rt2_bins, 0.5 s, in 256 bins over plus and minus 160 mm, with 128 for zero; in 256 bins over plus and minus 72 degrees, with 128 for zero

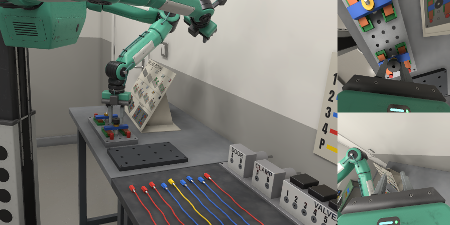R 629 39 449, -3 88 -48, 83 -25 -51, 40. L 309 69 80, 0 0 -100, 100 4 0, 34. Base. Camera 727 -1286 549, -14 95 -29, 98 16 6

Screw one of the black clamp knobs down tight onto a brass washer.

0 128 128 128 128 128 128 163 127 127 128 128 128 125 200 128 128 128
